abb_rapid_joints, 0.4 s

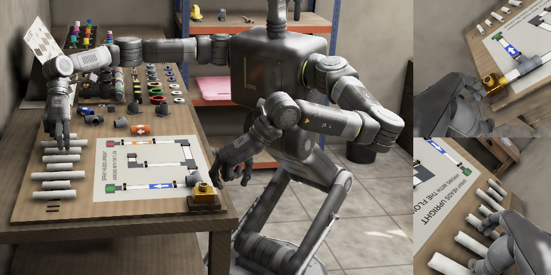R joints 96 39 -88 50 115 -64 -47, 665 -289 912, 0 1 -100, 63 78 1, 55, tips 15 12 125, 24 82 125, 6 82 125, -10 40 66, -21 39 60. L joints 79 55 -59 89 88 -71 -7, 567 270 943, -4 -6 -100, -79 61 0, 44, tips 15 -17 124, 23 -77 126, 7 -76 125, -10 -40 66, -21 -39 60. Torso joints 225. Base. Camera 1534 1039 1571, -69 -61 -38, -67 74 2
T_ROB_R: MoveAbsJ [96.2,39.3,-88.4,49.6,115.2,-63.7,-46.5], vmax, fine, tool0;
T_ROB_R: g_MoveTo 54.8;
T_ROB_R: Set_thumb [15.2,12.1,124.5];
T_ROB_R: Set_index [23.8,81.9,125.4];
T_ROB_R: Set_middle [6.1,81.8,125.0];
T_ROB_R: Set_ring [-9.9,40.1,66.2];
T_ROB_R: Set_little [-21.4,38.9,59.6];
T_ROB_L: MoveAbsJ [79.3,55.1,-58.6,88.8,88.0,-70.6,-6.7], vmax, fine, tool0;
T_ROB_L: g_MoveTo 44.2;
T_ROB_L: Set_thumb [15.0,-17.1,124.3];
T_ROB_L: Set_index [23.3,-76.5,125.5];
T_ROB_L: Set_middle [6.7,-76.0,125.1];
T_ROB_L: Set_ring [-9.8,-40.0,66.3];
T_ROB_L: Set_little [-21.2,-39.2,59.8];
Set_torso [225.3];
Set_base [0.0,0.0,0.0];

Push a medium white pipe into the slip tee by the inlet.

T_ROB_R: MoveAbsJ [96.2,39.4,-88.4,50.0,115.1,-63.6,-46.1], vmax, fine, tool0;
T_ROB_R: g_MoveTo 54.7;
T_ROB_R: Set_thumb [15.3,11.9,124.5];
T_ROB_R: Set_index [23.8,81.3,125.5];
T_ROB_R: Set_middle [6.1,81.3,125.1];
T_ROB_R: Set_ring [-10.0,40.5,66.3];
T_ROB_R: Set_little [-20.8,38.9,59.9];
T_ROB_L: MoveAbsJ [79.3,55.1,-58.6,88.7,88.0,-70.6,-6.9], vmax, fine, tool0;
T_ROB_L: g_MoveTo 44.1;
T_ROB_L: Set_thumb [15.3,-17.8,124.4];
T_ROB_L: Set_index [23.3,-76.5,124.8];
T_ROB_L: Set_middle [6.7,-76.1,125.0];
T_ROB_L: Set_ring [-9.9,-40.4,66.2];
T_ROB_L: Set_little [-20.5,-38.7,59.8];
